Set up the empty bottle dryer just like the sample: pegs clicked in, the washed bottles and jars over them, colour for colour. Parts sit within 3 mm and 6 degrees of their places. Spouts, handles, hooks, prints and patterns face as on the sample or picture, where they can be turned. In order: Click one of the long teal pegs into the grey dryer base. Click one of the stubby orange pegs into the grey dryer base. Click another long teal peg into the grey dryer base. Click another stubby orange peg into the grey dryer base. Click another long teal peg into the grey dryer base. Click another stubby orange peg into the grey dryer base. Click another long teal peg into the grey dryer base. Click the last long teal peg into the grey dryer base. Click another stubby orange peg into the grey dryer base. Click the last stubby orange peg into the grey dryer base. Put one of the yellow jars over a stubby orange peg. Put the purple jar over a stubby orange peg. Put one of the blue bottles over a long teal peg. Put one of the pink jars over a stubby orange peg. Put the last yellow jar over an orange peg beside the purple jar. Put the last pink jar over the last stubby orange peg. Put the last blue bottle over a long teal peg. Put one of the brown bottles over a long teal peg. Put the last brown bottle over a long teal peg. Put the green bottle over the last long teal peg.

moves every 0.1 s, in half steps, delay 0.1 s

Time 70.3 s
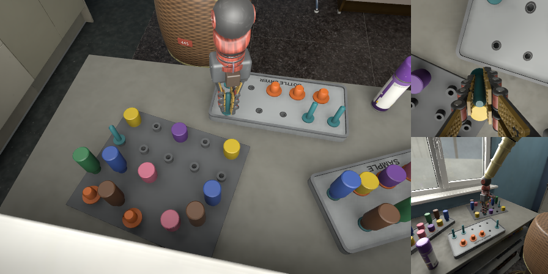C559 R510652367499600500599501514014e498499431

R600508540500498498500
R588518537
R569526528500498498500
R540534517
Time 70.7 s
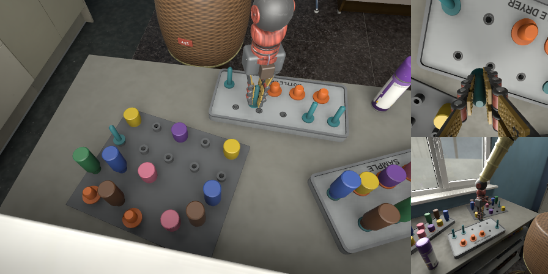C559 R529656374499600500599502515014e508501433

R515532508
R500520504
hold
hold
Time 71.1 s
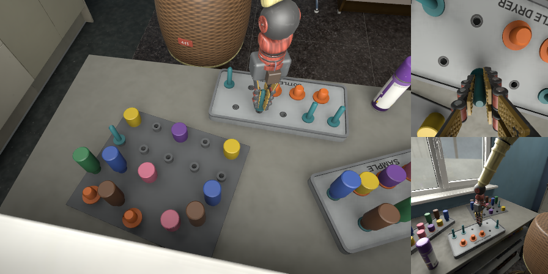C559 R531661375500600500599501516014e510504431

hold
hold
hold
R500496500
